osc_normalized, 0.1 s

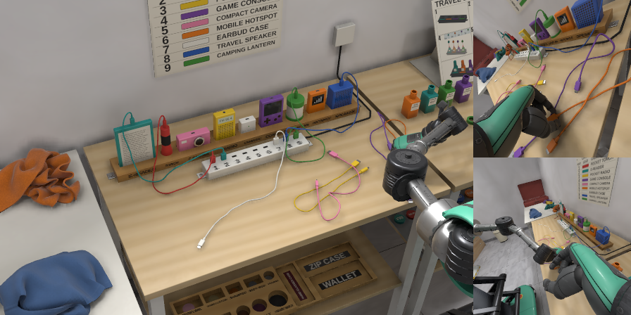R 517 -235 268, -61 43 -67, 57 82 0, 12, tips 15 28 124, 15 66 125, 6 43 74, -10 40 66, -21 39 60. L 581 -34 16, 0 0 -100, -57 -82 0, 5, tips 15 -33 125, 15 -61 127, 6 -44 74, -10 -40 66, -22 -39 60. Base. Camera -503 993 1324, 67 -31 -67, -41 -91 1

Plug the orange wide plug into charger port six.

[0.000, 0.000, 0.000, 0.000, 0.000, 0.000, 0.76, 0.000, 0.000, 0.000, 0.000, 0.000, 0.000, 0.000, 0.000, 0.000, 0.000, 0.000, 0.000, 0.000, 0.000, 0.000, 0.000, 0.000, 0.000, 0.000, 0.000, 0.000, 1.00, 0.003, -0.034, -0.010, 0.003, 0.022, -0.010, 0.000, 0.000, 0.000, 0.000, 0.000, 0.000, 0.005, 0.000, -0.010, 0.000, 0.000, 0.000]
